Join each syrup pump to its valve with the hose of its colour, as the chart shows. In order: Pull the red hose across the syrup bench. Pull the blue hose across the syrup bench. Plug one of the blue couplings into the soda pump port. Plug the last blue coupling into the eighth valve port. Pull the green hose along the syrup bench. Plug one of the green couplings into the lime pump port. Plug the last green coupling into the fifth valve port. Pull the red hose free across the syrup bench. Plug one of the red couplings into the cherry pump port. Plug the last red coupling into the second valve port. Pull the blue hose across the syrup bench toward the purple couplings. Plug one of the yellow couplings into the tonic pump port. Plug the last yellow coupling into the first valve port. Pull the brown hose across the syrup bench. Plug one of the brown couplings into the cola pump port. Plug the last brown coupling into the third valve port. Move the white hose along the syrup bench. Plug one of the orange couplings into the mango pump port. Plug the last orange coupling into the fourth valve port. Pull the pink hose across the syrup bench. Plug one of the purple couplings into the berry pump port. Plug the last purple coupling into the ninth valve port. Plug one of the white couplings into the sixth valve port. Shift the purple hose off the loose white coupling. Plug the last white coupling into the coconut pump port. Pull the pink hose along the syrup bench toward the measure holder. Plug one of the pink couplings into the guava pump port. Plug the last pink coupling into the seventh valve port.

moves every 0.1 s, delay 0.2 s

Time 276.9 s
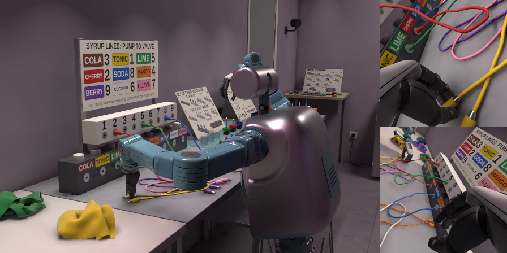C510 R547555763484598488413481455025t515527625i524566625m506567626e612571773 L449623610493600500521502402013t515469625i524442626m507440626e500579531

Lt504469487i497512494m499514493
Lt504468486i497514494m499515493
Li497515494m499515493
hold
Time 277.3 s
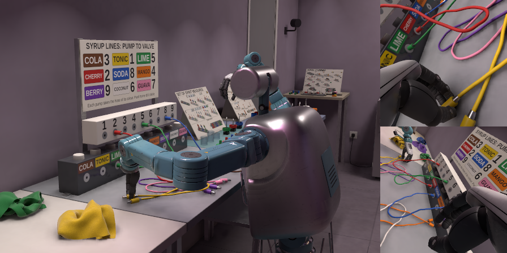C510 R547555763484598488413481456025t515527625i524566625m506567626e612571773 L449623610493600500520502402010t515466624i524442625m507441625e500579531

L500500500
L499487502501502500500
L496473505501505501500
L492464512501510502500e483494513
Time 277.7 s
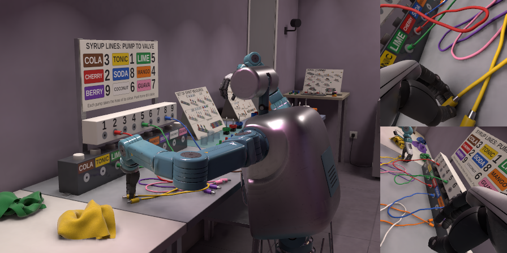C510 R547555763485598488413481455025t515527625i524566625m506567626e612571773 L449622610493600501519502402010t515466624i523442625m507441625e500579531

L488465519501514502500e476493521
L486470523501516503500e473494526
L488478524502517503500e475496526
L490485525502517503500e477498526
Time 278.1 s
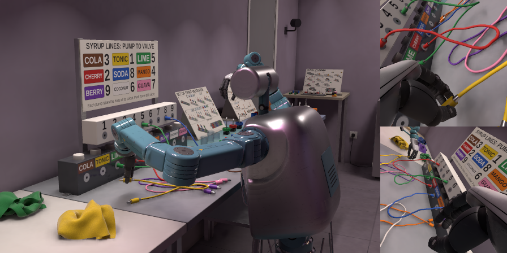C510 R547555763484598488413481455025t515527625i524566625m506567626e612571773 L444607618490599504501504400010t515466624i523442625m507441625e491576539

L490491526502516502500e478498528
L490497529502516502500e479499530
L489503532502516503500e480501532
L487510534502515502500e480503536
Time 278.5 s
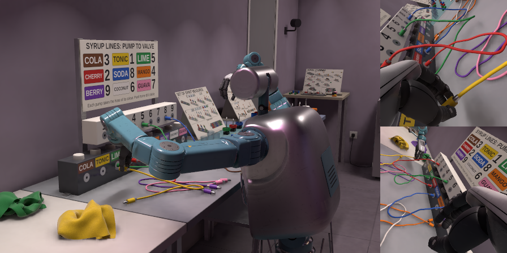C510 R547555763484598488413481455025t515527625i524566625m506567626e612571773 L440603629488599510476507403010t515466624i523442625m507441625e481575551

L485512533502513501500
L484510527502510501500
L485508519501506501500
L490504511501503501500
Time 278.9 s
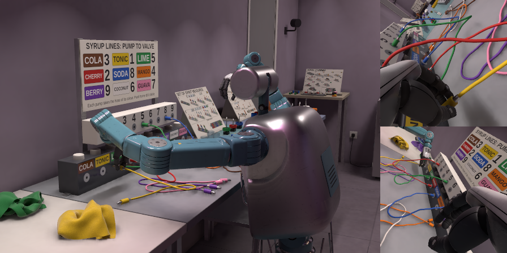C510 R547555763484598488413481455025t515527625i524566625m506567626e612571773 L434607643489598515457509410010t515466624i523442625m507441625e474577566

hold
hold
hold
hold
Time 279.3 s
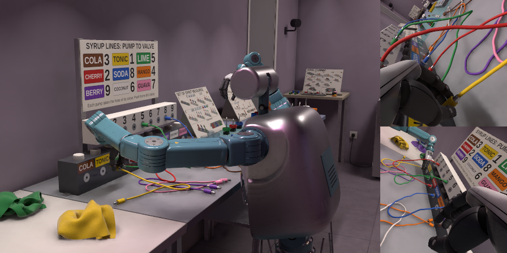C510 R547555763484598488413481455025t515527625i524566625m506567626e612571773 L431608645488598516455509411010t515466624i523442625m507441625e472578570

hold
hold
L499500499
Lm498516492
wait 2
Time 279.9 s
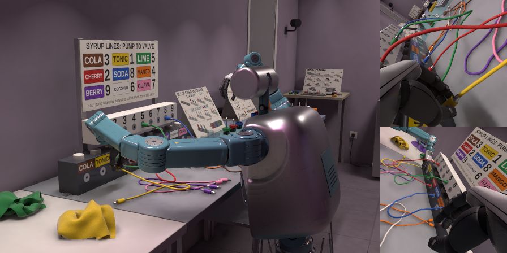C510 R547555763484598488413481455025t515527625i524566625m506567626e612571773 L431608645488598516455509411010t515466624i523442625m507441625e472578570

hold
L493507498499498499500
L487512497499495498500
L486511499
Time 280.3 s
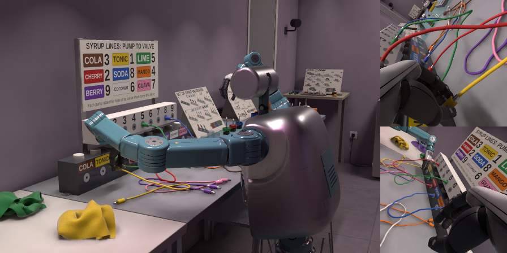C510 R547555763484598488413481455025t515527625i524566625m506567626e612571773 L431608645488598516455509411009t515466624i523441626m505441625e472578571

L489505501500498499500
hold
L498500501
hold
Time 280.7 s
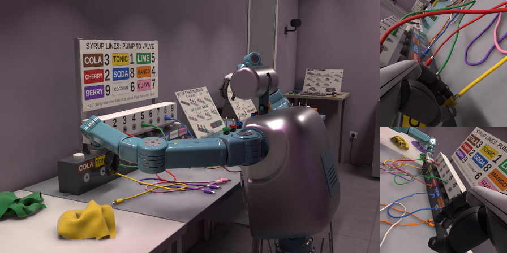C510 R547555763484598488413481456025t515527625i524566625m506567626e612571773 L426612645490598515459510409009t515466624i523441626m504441625e471579574

L500500500
hold
L500500501
L499501502t503470487i498516493m501515492
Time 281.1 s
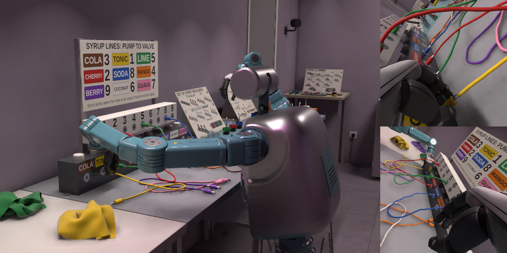C510 R547555763484598488413481455025t515527625i524566625m506567626e612571773 L425612645490598515459509409009t515466624i523441626m504441625e471579574

L498501503
L498501502
L498500502
L497500502
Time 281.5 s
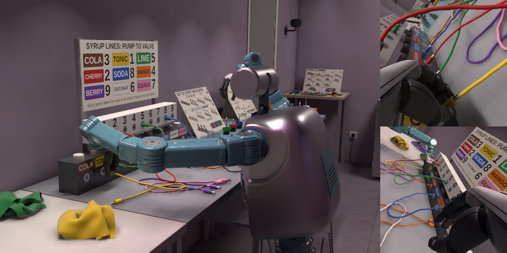C510 R547555763484598488413481455025t515527625i524566625m506567626e612571773 L425612646490598515460509409009t515466624i525442625m508441625e471579575

L496500502
hold
L497500501
L497500501500499501500
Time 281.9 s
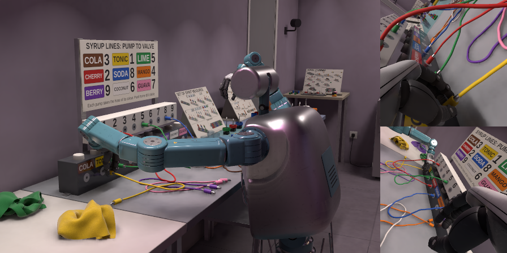C510 R547555763484598488413481455025t515527625i524566625m506567626e612571773 L425612646490598515459509409009t516466624i525442625m508441625e471579576

hold
hold
L502500498
L507500496
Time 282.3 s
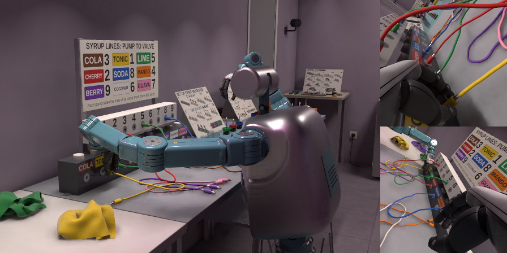C510 R547555763484598488413481455025t515527625i524566625m506567626e612571773 L425612646490598514460509409009t516466624i525442625m508441625e471579576

L511497496500501500500
L512494497500502501500
L512491500500504501500
L510489502500504501500e501493497
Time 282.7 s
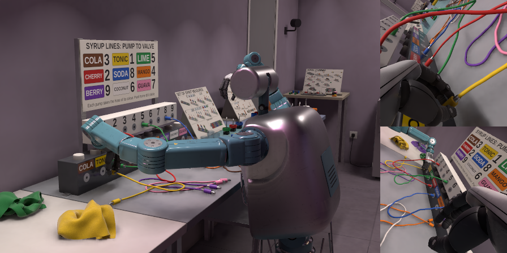C510 R547555763484598488413481456025t515527625i524566625m506567626e612571773 L428611645489598515459509409009t515466624i525442625m508441625e472579571

L506492502
L502497501501501500500
hold
hold
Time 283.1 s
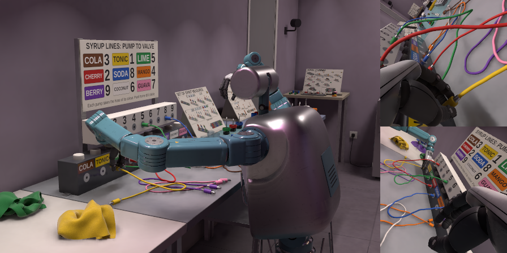C510 R547555763484598488413481455025t515527625i524566625m506567626e612571773 L431608645488598515455509411009t515466624i525442625m508441625e472577570

L500501500
L496505499499497500500
L491508498499495500500
L489509497500494499500
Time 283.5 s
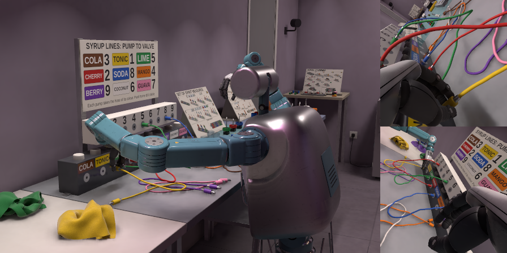C510 R547555763484598488413481455025t515527625i524566625m506567626e612571773 L430609645488598515456509410009t515466624i525442625m508441625e472578570

L490508498500495499500
L492505500500497500500
L494502502
L497500502
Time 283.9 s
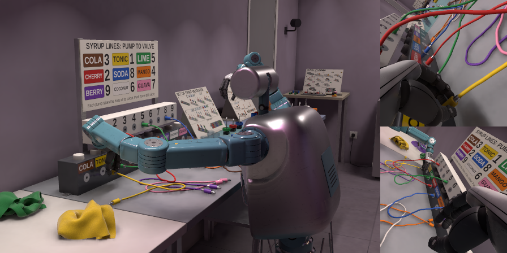C510 R547555763484598488413481455025t515527625i524566625m506567626e612571773 L426612644488598514463509408009t515466624i525442625m508441625e472579571

hold
hold
Lt504470487m497516492
L499500500
hold
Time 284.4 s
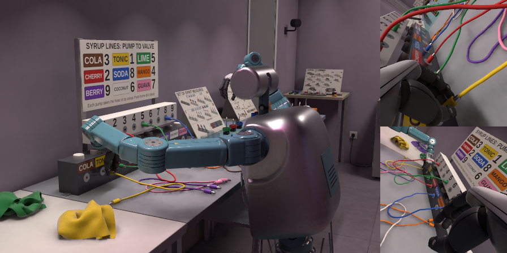C510 R547555763484598488413481455025t515527625i524566625m506567626e612571773 L425612645488598514463509408009t515466624i525442625m508441625e472579572

L498500501
L498500502
L497500502
L497500502
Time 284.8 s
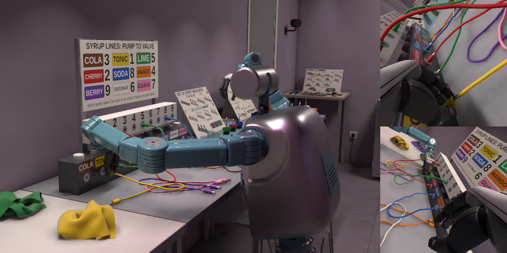C510 R547555763484598488413481455025t515527625i524566625m506567626e612571773 L425612645488598514463509408009t515466624i525442625m504442625e471579573

L496500502
L496500501m501514493
hold
hold
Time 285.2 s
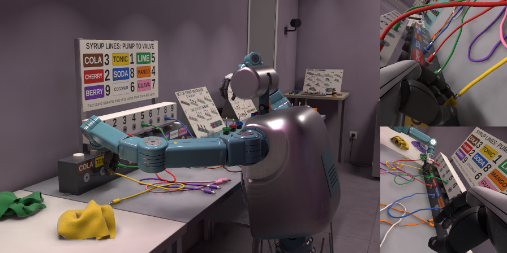C510 R547555763484598488413481455025t515527625i524566625m506567626e612571773 L424612646488598514463509408009t517466625i525442625m504442625e471579574

L501500498t500470487
L507500496
L511498495500501500500
L513494497500504500500
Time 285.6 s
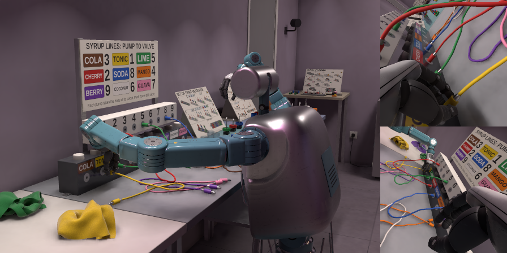C510 R547555763484598488413481456025t515527625i524566625m506567626e612571773 L425612645488598514463509408009t516466625i525442625m504442625e472579572

L512491501500506500500
L511490504500507500500
L507493503
hold
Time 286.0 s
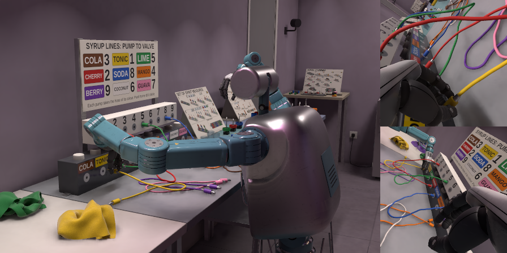C510 R547555763484598488413481456025t515527625i524566625m506567626e612571773 L430609645488598515457508410009t516466624i525442625m504442625e472578571

hold
hold
L493506498500501500500t500470487
L487512496
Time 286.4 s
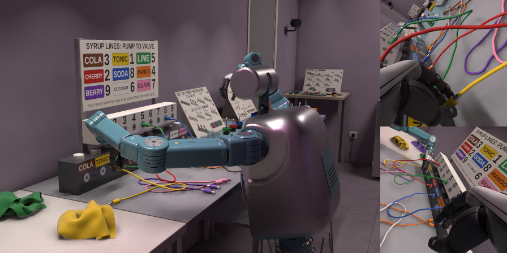C510 R547555763484598488413481455025t515527625i524566625m506567626e612571773 L431608645489598515455508411009t516466624i525442625m504442625e472578571

L486511498
L489505501
L492501503
L494500503
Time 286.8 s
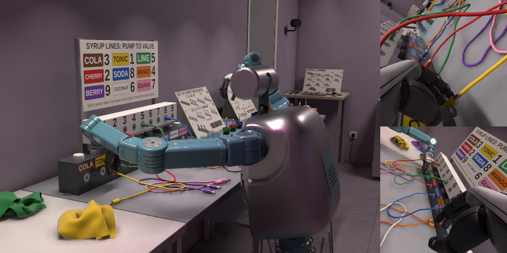C510 R547555763484598488413481455025t515527625i524566625m506567626e612571773 L426612645489598515454509412009t515466624i525442625m504442625e471579575

L495500502
L496500501
L498500501
hold
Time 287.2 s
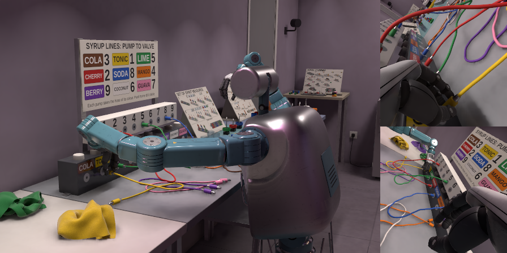C510 R547555763484598488413481455025t515527625i524566625m506567626e612571773 L424612646489598515454509412009t515466624i525442625m504442625e470579578

hold
L498499501502500504500e501497493
L498498501503500507500
L497498501504500507500
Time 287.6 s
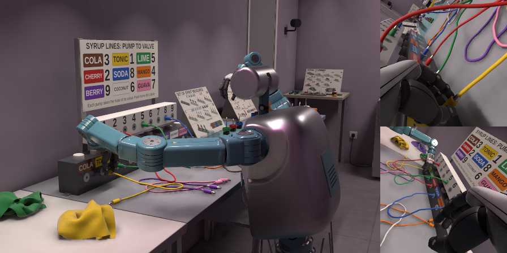C510 R547555763484598488413481455025t515527625i524566625m506567626e612571773 L424612646487598516454508412009t515466624i525442625m504442625e471578577

L496499502503500506500t499470487i496516493m501515492
L495499502502500504500
L495499502
L494499503
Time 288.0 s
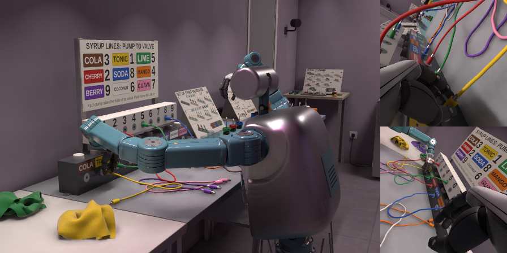C510 R547555763484598488413481455025t515527625i524566625m506567626e612571773 L422612646479596519453508412009t516466624i525442625m506442625e471579573

L493500503
Lm499514493
hold
hold
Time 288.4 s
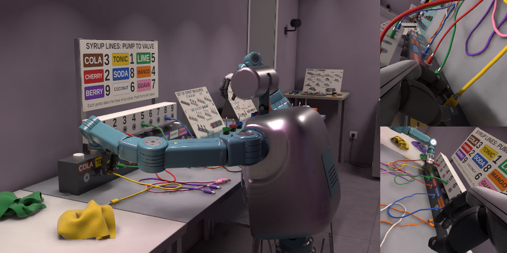C510 R547555763484598488413481455025t515527625i524566625m506567626e612571773 L422612646480596520453508412009t517466624i525442625m507442625e471579575

L496500501t498484495i497508497m499507497
L498500500t499500500i500501500m499500500
L500500500t500501500i500499500m500499500
L502501499t500501500i501499500m500499500
L503501498t500501500i500498500m500498500
L504501498501499499500t500502500i500498500m500497500
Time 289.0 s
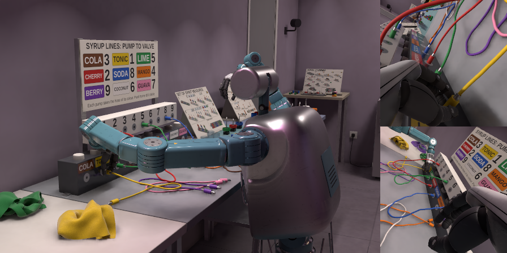C510 R547555763484598488413481456025t515527625i524566625m506567626e612571773 L422612647479596520453508412013t517469625i525440625m507440626e471579573

L505501498t500503499i500497499m500496499
L504501498500499499500m500498500
L502501499500499500500t499501500i499499500m500499500
L501500500t499500500
